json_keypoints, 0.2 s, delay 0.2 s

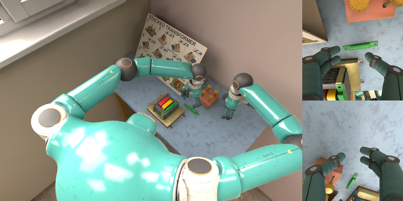R 449 -312 75, -2 1 -100, -100 -8 2, 31, tips 0 -24 145, 12 23 147, -12 23 146. L 459 -131 65, 1 4 -100, -58 -81 -3, 51, tips 0 35 145, 12 -33 147, -12 -33 146. Base. Camera -96 -183 916, 48 24 -84, 37 -93 -6
{"right": {"points": [451.4, -313.3, 194.5, 474.2, -310.5, 74.1, 423.9, -314.4, 75.0], "thumb": [0.0, -24.2, 145.2], "index": [11.5, 23.3, 146.6], "middle": [-11.5, 23.5, 146.5]}, "left": {"points": [457.6, -134.8, 184.5, 438.0, -159.4, 63.3, 479.3, -101.6, 65.8], "thumb": [0.0, 34.7, 145.4], "index": [11.5, -33.5, 146.8], "middle": [-11.5, -33.4, 146.5]}, "base": [0.0, 0.0, 0.000]}

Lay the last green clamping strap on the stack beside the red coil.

{"right": {"points": [451.1, -311.5, 195.1, 474.5, -309.2, 74.7, 423.8, -313.0, 75.5], "thumb": [0.0, -24.5, 145.3], "index": [11.5, 23.7, 146.7], "middle": [-11.5, 23.2, 146.7]}, "left": {"points": [452.5, -149.8, 177.8, 433.3, -174.8, 56.6, 474.6, -117.0, 59.0], "thumb": [0.0, 34.7, 145.5], "index": [11.5, -32.7, 146.3], "middle": [-11.5, -33.2, 146.6]}, "base": [0.0, 0.1, 0.000]}
